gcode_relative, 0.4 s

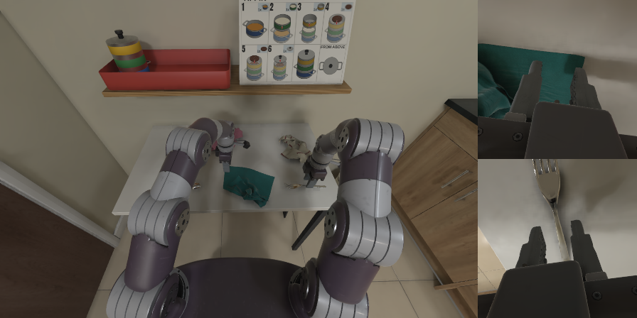R 468 -308 42, 0 0 -100, 100 -1 0, 31. L 559 54 39, 0 1 -100, 100 -8 0, 34. Base. Head 0 48. Camera 22 -1 689, 67 0 -74, 0 -100 0

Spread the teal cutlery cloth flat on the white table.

T1 G91 G1 X14.4 Y64.8 Z13.4 A-0.1 B0.0 C-10.3 S34.0
T2 G91 G1 X-0.2 Y0.4 Z-2.6
